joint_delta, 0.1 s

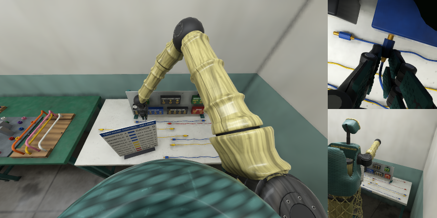R joints 112 5 29 100 99 32 -82, 726 -24 112, 14 -5 -99, -27 -96 1, 14. Torso joints 828. Base. Head -16 49. Camera 125 -21 874, 63 -18 -75, -28 -96 0

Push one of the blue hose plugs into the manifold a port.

R503496495494505496494486 T499 B500500500
